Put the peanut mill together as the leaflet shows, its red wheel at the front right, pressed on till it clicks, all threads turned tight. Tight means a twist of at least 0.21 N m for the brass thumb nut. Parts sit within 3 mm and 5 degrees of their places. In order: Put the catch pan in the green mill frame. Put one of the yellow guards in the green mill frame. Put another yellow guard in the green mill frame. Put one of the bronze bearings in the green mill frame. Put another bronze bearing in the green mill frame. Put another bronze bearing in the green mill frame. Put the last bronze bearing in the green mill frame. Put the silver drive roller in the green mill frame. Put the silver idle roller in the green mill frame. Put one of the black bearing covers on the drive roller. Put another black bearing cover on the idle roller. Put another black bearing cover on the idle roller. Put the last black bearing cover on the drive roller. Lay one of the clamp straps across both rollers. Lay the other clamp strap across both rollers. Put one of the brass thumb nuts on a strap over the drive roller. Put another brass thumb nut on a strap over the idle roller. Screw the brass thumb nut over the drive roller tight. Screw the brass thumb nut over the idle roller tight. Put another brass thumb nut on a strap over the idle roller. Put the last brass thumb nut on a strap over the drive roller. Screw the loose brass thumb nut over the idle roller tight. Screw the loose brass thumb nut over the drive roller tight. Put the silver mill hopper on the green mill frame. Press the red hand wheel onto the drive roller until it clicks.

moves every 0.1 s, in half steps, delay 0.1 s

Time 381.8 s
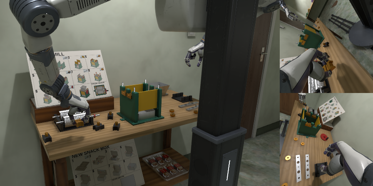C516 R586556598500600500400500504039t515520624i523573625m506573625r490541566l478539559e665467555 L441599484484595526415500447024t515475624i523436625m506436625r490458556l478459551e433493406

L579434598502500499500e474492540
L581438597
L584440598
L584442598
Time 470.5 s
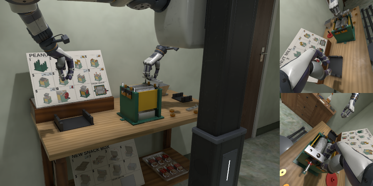C516 R519569558499600502417500444021t515527624i523563625m507563625r490542556l478542551e620519573 L422556493500600500462500407017t515469624i524437626m507437625r490460566l479461560e429475399

hold
hold
R498500501498502501500
R499504503
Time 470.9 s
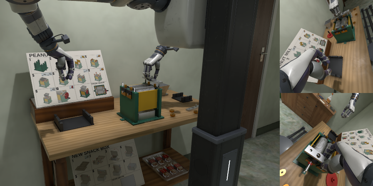C516 R519570558498600502417500444021t515527624i523563625m507563625r490542556l478542551e620519573 L422556493500600500462500407017t515469624i524437626m507437625r490460566l479461560e429475399

R501510502
R500514500
R500510500
hold
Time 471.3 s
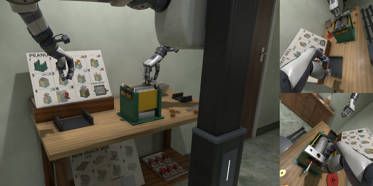C516 R519572558498600501417499445021t515527624i523563625m507563625r490542556l478542551e620520573 L422556493500600500462500407017t515469624i524437626m507437625r490460566l479461560e429475399

hold
hold
R500510500
R500520500
R500526500
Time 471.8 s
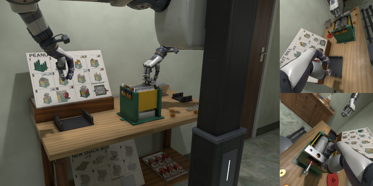C516 R519573558498600501417499445021t515527624i523563625m507563625r490542556l478542551e620520572 L422556493500600500462500407017t515469624i524437626m507437625r490460566l479461560e429475399

R500524500t500513497i500494499m499492497r500501500
Rt500505499i500498500m500497499
Rt500499500i500501500m500501500r500499500
Rt500498500i500504500m500504500r500499500
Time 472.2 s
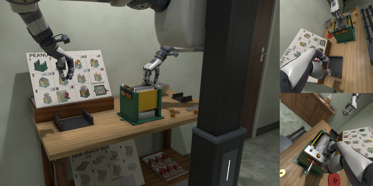C516 R519577558498600501417499445022t515526625i523563625m506563625r490543556l478542551e620521571 L422556493500600500462500407017t515469624i524437626m507437625r490460566l479461560e429475399

R500498500t500496500i500506500m500506500
R500484500t500496499i500508500m500509500r500500503l500498504
R500466500500502500500i500508500r500499504l500499503
R508440503500510500500t500496500m500506500r500499507l501498506
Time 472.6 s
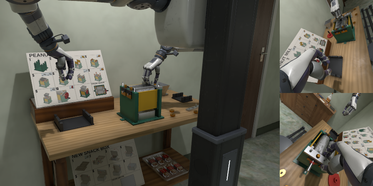C516 R519574558498600501416499445035t515521624i523572625m506572625r490541559l478541553e620520572 L422556493500600500462500407017t515469624i524437626m507437625r490460566l479461560e429475399

R521430508499522498500t500498500m500503500l500500503
R547458522499538498500r500500504l500500503
R568500535499546498500l500500502
R568524533498540501500r500500502
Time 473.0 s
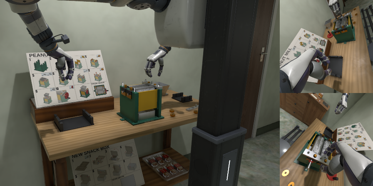C516 R525565561499600501408500462040t515520624i523574625m507575625r490540564l478540557e626516572 L422556493500600500462500407017t515469624i524437626m507437625r490460566l479461560e429475399

R553524524498528501500l501499502
R536522517500520500500
R528520514502516499500r500500501
R528520514500516500500
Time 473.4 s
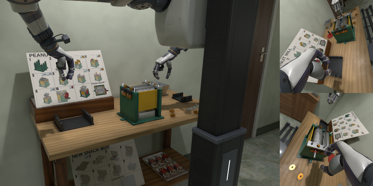C516 R536570566499600501402499481040t515520624i523574625m507575625r490540566l479539559e641512567 L422556493500600500462500407017t515469624i524437626m507437625r490460566l479461560e429475399

R536524517500520500500
R555538525500530500500
R573552531500540500500
R591566536499550498500
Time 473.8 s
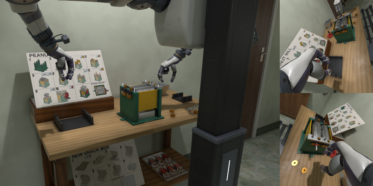C516 R546577571499600501400499501040t515520624i523574625m507575625r490540566l479539559e650508562 L422556493500600500462500407017t515469624i524437626m507437625r490460566l479461560e429475399

R600572536499556498500
R603574535500558500500
R605576534500558500500
R604578532500560500500
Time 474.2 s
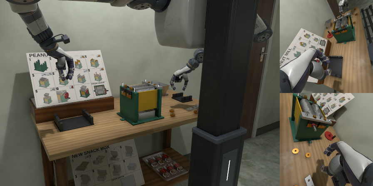C516 R564590577500600501406500535040t515520624i523574625m507575625r490540566l479539559e658504556 L422556493500600500462500407017t515469624i524437626m507437625r490460566l479461560e429475399

R602578531500558500500
R591570527500554500500
R579560524500546500500e515528451
R558546518500536500500
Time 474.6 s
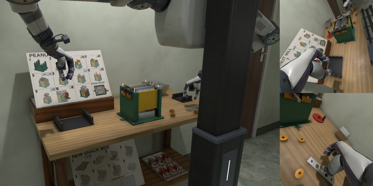C516 R584605583500600500426500567040t515520624i523574625m507575625r490540566l479539559e664507545 L422556493500600500462500407017t515469624i524437626m507437625r490460566l479461560e429475399

R541532512500524500500
R521516508499514498500
hold
hold
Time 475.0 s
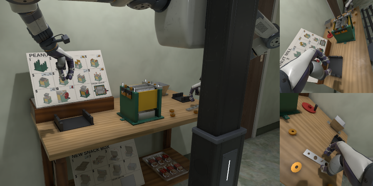C516 R591610585500600499437500578040t515520624i523574625m507575625r490540566l479539559e666510539 L422556493500600500462500407017t515469624i524437626m507437625r490460566l479461560e429475399

hold
R500510500502500499500
R501522502
R502532504
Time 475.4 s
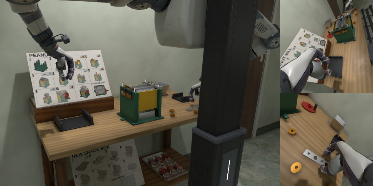C516 R591611585500600500437500578040t515520624i523574625m507575625r490540566l479539559e665511539 L422556493500600500462500407017t515469624i524437626m507437625r490460566l479461560e429475399

R499536503
R499534503
R500528500
R500516500
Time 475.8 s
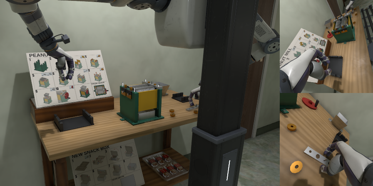C516 R591619585500600500437500578040t515520624i523574625m507575625r490540566l479539559e663517537 L422556493500600500462500407017t515469624i524437626m507437625r490460566l479461560e429475399

hold
R500502500
Rt500505500i500496500m500495500
hold
Ri500496500
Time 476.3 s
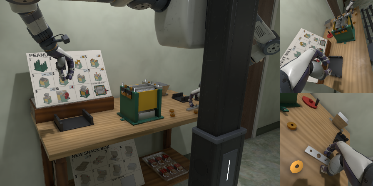C516 R591619585500600500437500578039t515520624i523573625m506574625r490540566l479539559e662518536 L422556493500600500462500407017t515469624i524437626m507437625r490460566l479461560e429475399

Rt500504500i500496500m500495500
Rt500504500i500496500
Rt500505500i500496500m500495500
Rt500505500i500496500m500495500
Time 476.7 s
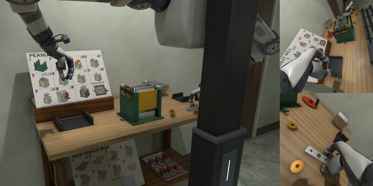C516 R591619585500600500437500578030t515522624i523568625m506567625r490540566l479539559e662518536 L422556492500600500462500407017t515469624i524437626m507437625r490460566l479461560e429475399

Rt500506500i500496500m500495500
Rt500506500i500496500m499500500
Rt501502500i500496500m500501500
Rt501506499i500499500m500498499
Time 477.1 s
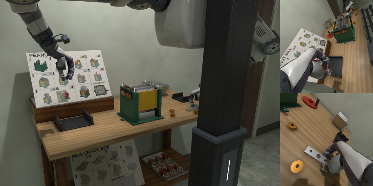C516 R591619585500600500437500578024t514524625i523563625m506564626r490540566l479539559e662518537 L422556492500600500462500407017t515469624i524437626m507437625r490460566l479461560e429475399

Rt501512497i500497499m500494498r500500498l500500499
Rt502519495i499494498m500491497r500500497l500500497
Rt502520494i499492497
R501500502m499491497r500500497l501501497
R501486502m499491497r500500497l501501498
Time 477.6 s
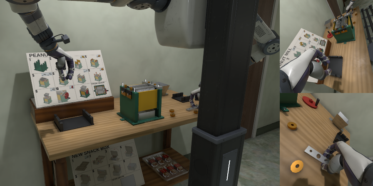C516 R591619585500600500437500578021t515527624i524563625m507563625r491540563l479539556e662518536 L422556492500600500462500407017t515469624i524437626m507437625r490460566l479461560e429475399

R501472502i499492498l501501498
R500460500t501518495i499491497r499500497l500500498
R499462498
R500474500m500490496r500501497l500500498
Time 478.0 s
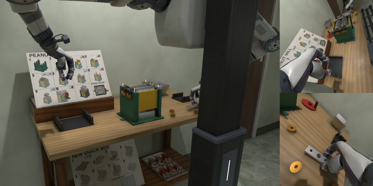C516 R592614585500600500437500578021t515527624i524563625m506563626r490540560l479540554e664514537 L422556493500600500462500407017t515469624i524437626m507437625r490460566l479461560e429475399

hold
R500498500500498500500
Rr499501498l500501499
hold
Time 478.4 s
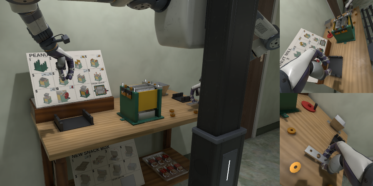C516 R591612585500600500437500577021t515527624i524563625m507563626r490541558l479540552e665512538 L422556493500600500462500407017t515469624i524437626m507437625r490460566l479461560e429475399

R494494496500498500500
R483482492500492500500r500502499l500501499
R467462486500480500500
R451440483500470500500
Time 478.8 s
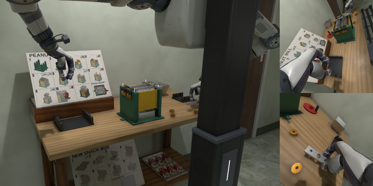C516 R589609584500600500434500575021t515527624i524563625m507563626r490543556l478542551e665511539 L422556493500600500462500407017t515469624i524437626m507437625r490460566l479461560e429475399

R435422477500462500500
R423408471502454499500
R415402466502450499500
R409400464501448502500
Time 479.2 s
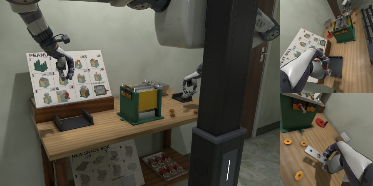C516 R574591579501600502413500550021t515527624i524563625m507563626r490543556l478542551e663500551 L422556493500600500462500407017t515469624i524437626m507437625r490460566l479461560e429475399

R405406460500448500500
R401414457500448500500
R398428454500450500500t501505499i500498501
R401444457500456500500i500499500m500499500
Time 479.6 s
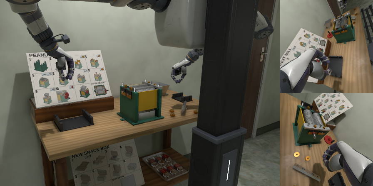C516 R557575572500600502402500521000t516543620i523555622m506553622r490543556l478542551e659500556 L422556493500600500462500407017t515469624i524437626m507437625r490460566l479461560e429475399

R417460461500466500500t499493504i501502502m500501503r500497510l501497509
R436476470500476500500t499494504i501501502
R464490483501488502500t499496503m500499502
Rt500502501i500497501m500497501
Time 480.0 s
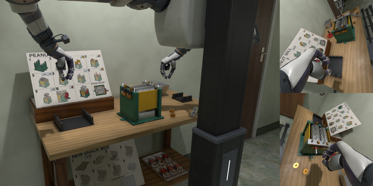C516 R541568565500600503400500499002t515538624i524556625m506554625r490540565l479539559e648510562 L422556493500600500462500407017t515469624i524437626m507437625r490460566l479461560e429475399

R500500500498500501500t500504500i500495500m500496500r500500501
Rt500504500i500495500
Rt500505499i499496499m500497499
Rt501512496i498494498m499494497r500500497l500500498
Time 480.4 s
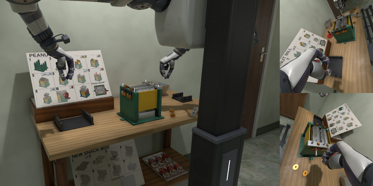C516 R541568564499600502400499498000t515541624i524552626m506551625r490540566l479539560e646511563 L422556493500600500462500407017t515469624i524437626m507437625r490460566l479461560e429475399

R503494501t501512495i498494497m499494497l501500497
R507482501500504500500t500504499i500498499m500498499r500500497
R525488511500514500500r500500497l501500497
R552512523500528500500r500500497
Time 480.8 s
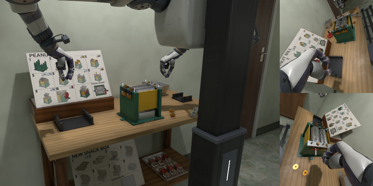C516 R542566565499600502400499502000t515542624i524551625m506550625r490540562l479539556e648509563 L422556493500600500462500407017t515469624i524437626m507437625r490460566l479461560e429475399

R578538533498540501500r500501498l500501498
R592550538498546501500
R586548536500542500500
R570538530499534498500
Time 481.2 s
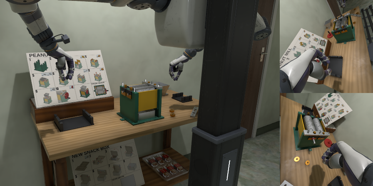C516 R557573571500600501404499528000t515542624i524551625m506551625r490541560l479540554e657502557 L422556493500600500462500407017t515469624i524437626m507437625r490460566l479461560e429475399

R547526521499524498500
R531518515500518500500
R527516512500514500500
R533518514500516500500
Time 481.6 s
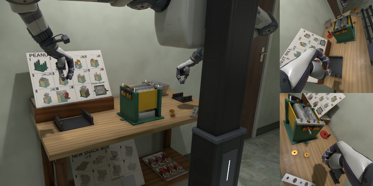C516 R566578575500600501410500543000t515542624i524551625m506551625r490541560l479540554e662496554 L422556493500600500462500407017t515469624i524437626m507437625r490460566l479461560e429475399

R547526521500524500500
R568538529500534500500
R582546535498542501500
R586548536498544501500
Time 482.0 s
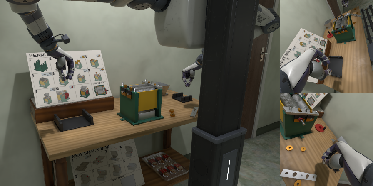C516 R579585581500600500422500562000t515542624i524551625m506551625r490541560l479540554e666491551 L422556493500600500462500407017t515469624i524437626m507437625r490460566l479461560e429475399

R573540531500538500500
R554530522500528500500
R533518514499518498500
R516508506
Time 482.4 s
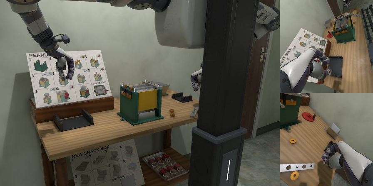C516 R590592585499600500435500576000t515542624i524551625m506551625r490541560l479540554e667489550 L422556493500600500462500407017t515469624i524437626m507437625r490460566l479461560e429475399

hold
R500500500t500503498
hold
R499502498500502500500i499499500
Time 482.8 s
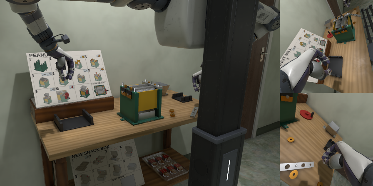C516 R592592585500600500437500578000t515542624i524551625m506551625r490541560l479540554e667489550 L422556493500600500462500407017t515469624i524437626m507437625r490460566l479461560e429475399

R499506494500512500500t500497500i500504500m500504500r500500501l500500501
R500512485500524500500t500487501i502515501m500515501r500500502l500500502
R500524471500540500500t500480501i502522501m500517500
R500532461500554500500t500482500i500518500m500518500r500500502l500500502e500570465
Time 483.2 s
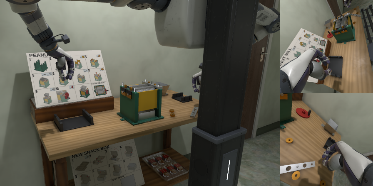C516 R591594584500600500446500584010t515535624i525560626m506559625r490541562l479540556e667492549 L422556493500600500462500407017t515469624i524437626m507437625r490460566l479461560e429475399

R498538452500566500500t500489500i498509499r500500502e494590452
R498538452502568499500r500500502l500500502
R501534458502560499500r500500502
R500528467500548500500
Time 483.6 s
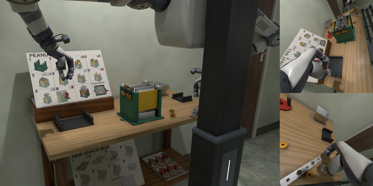C516 R591602574500600500492500600038t515520624i524573625m506573625r490541564l478540558e666512537 L422556493500600500462500407017t515469624i524437626m507437625r490460566l479461560e429475399

R501520478499534498500r500499501l500499501
R499516483499526498500r500499501
R500514485500522500500
R498516481500526500500
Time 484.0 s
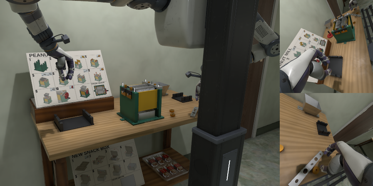C516 R591605570500600500511500599038t515520624i523573625m506573625r490540566l478539559e663520531 L422556493500600500462500407017t515469624i524437626m507437625r490460566l479461560e429475399

R501522473500538500500
R500526467500548500500e466560454
R499526470499544498500e467552460
R498520477499534498500
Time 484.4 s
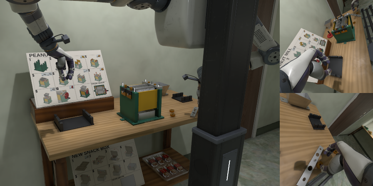C516 R591610564500600500540500592038t515520624i523573625m506573625r490540566l478539559e657532522 L422556493500600500462500407017t515469624i524437626m507437625r490460566l479461560e429475399

R499510487500518500500
hold
hold
R503516501
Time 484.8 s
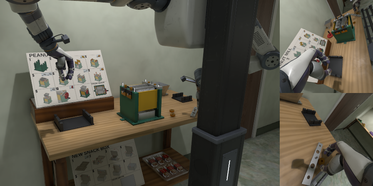C516 R591611562500600500548500588038t515520624i523573625m506573625r490540566l478539559e655534519 L422556493500600500462500407017t515469624i524437626m507437625r490460566l479461560e429475399

R504530498
R504538498
R502536499
R500524500
